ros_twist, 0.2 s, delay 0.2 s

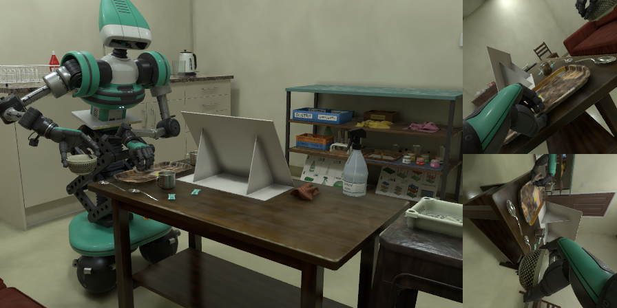R 491 -465 747, 73 -9 -68, 13 99 0, 92, tips 15 -7 124, 21 100 126, 4 98 126, -13 96 122, -28 97 106. L 386 -128 637, 44 -11 -89, -89 12 -45, 11, tips 16 -37 122, 21 -63 125, 4 -63 125, -12 -61 121, -28 -63 109. Base. Camera 1784 -1238 1092, -62 75 -22, 77 63 0

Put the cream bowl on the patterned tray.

right_twist: {linear: {x: 0.000, y: 0.000, z: 0.000}, angular: {x: 0.00, y: 0.00, z: 0.00}}
right_gripper: {position: 0.077}
right_thumb: {thumb_x: 0.000, thumb_y: 0.000, thumb_z: 0.000}
right_index: {index_x: 0.000, index_y: 0.000, index_z: 0.000}
right_middle: {middle_x: 0.000, middle_y: 0.000, middle_z: 0.000}
right_ring: {ring_x: 0.000, ring_y: 0.000, ring_z: 0.000}
right_little: {little_x: 0.000, little_y: 0.000, little_z: 0.000}
left_twist: {linear: {x: -0.013, y: 0.004, z: 0.060}, angular: {x: 0.00, y: 0.00, z: 0.00}}
left_gripper: {position: 0.027}
left_thumb: {thumb_x: -0.002, thumb_y: 0.012, thumb_z: 0.006}
left_index: {index_x: 0.000, index_y: 0.000, index_z: 0.000}
left_middle: {middle_x: 0.000, middle_y: 0.000, middle_z: 0.000}
left_ring: {ring_x: 0.000, ring_y: 0.000, ring_z: 0.000}
left_little: {little_x: 0.000, little_y: 0.000, little_z: 0.000}
cmd_vel: {linear: {x: 0.000, y: 0.000}, angular: {z: 0.00}}
